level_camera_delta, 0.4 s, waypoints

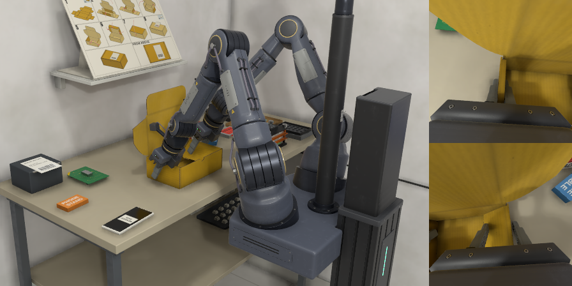R -48 687 1777, -41 87 29, 63 4 78, 52. L -174 720 1619, -40 86 30, 61 1 79, 9. Base. Camera 1604, 1 35 94, 100 -2 0

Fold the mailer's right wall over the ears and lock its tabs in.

R508532514504501497460 L501502501500501500491 B500500500
